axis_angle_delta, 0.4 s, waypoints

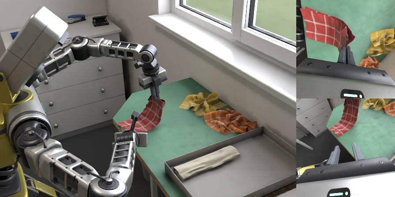R 398 -103 105, 43 73 -53, 86 -51 0, 38. L 583 89 126, 13 1 -99, 99 4 13, 3. Base. Camera 20 -1078 875, 35 79 -50, 90 -44 -5

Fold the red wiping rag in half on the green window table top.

right position: 0.0 0.0 0.0
left position: -3.2 0.3 0.4; rotation: 0.01 -1.00 -0.03 5.3; gripper: 0.0
base: 0.0 0.0 0.0
